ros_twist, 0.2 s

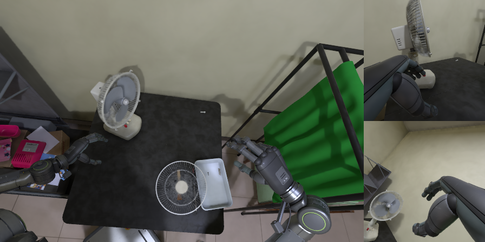R 649 56 534, 0 78 -63, 0 63 78, 75, tips 18 9 148, 28 102 149, 8 102 149, -12 47 79, -26 46 71. L 332 484 147, 57 -30 -77, -73 -61 -31, 90, tips 18 -2 148, 25 -109 149, 5 -109 149, -15 -110 145, -32 -108 129. Camera 347 78 1097, 38 27 -88, 75 -65 12

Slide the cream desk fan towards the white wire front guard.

right_twist: {linear: {x: 0.000, y: 0.000, z: 0.000}, angular: {x: 0.00, y: 0.00, z: 0.00}}
right_gripper: {position: 0.075}
right_thumb: {thumb_x: 0.000, thumb_y: 0.000, thumb_z: 0.000}
right_index: {index_x: 0.000, index_y: 0.000, index_z: 0.000}
right_middle: {middle_x: 0.000, middle_y: 0.000, middle_z: 0.000}
right_ring: {ring_x: 0.000, ring_y: 0.000, ring_z: 0.000}
right_little: {little_x: 0.000, little_y: 0.000, little_z: 0.000}
left_twist: {linear: {x: 0.071, y: 0.193, z: -0.025}, angular: {x: -0.51, y: -0.13, z: 0.50}}
left_gripper: {position: 0.090}
left_thumb: {thumb_x: 0.000, thumb_y: 0.000, thumb_z: 0.000}
left_index: {index_x: 0.000, index_y: 0.000, index_z: 0.000}
left_middle: {middle_x: 0.000, middle_y: 0.000, middle_z: 0.000}
left_ring: {ring_x: 0.000, ring_y: 0.000, ring_z: 0.000}
left_little: {little_x: 0.000, little_y: 0.000, little_z: 0.000}
